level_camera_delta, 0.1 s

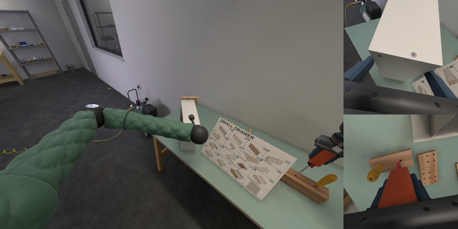R 728 550 334, 0 100 0, -70 0 71, 42. L 120 555 532, -1 66 75, 100 0 1, 110. Base. Camera 800, 0 62 78, 100 1 0

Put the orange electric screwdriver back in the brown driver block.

R502512499500499500490 L500500500500500500501 B500500500
